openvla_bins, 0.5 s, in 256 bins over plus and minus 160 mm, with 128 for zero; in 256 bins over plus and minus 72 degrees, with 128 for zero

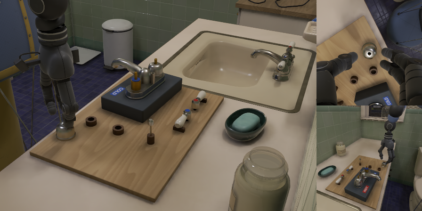R -223 17 859, -3 85 53, -51 -47 72, 52, tips 0 -37 176, 15 36 178, -15 37 178. Camera 543, 3 -86 -52

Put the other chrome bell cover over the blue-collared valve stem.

128 151 140 128 128 128 87 128 128 128 128 128 128 128 128 128
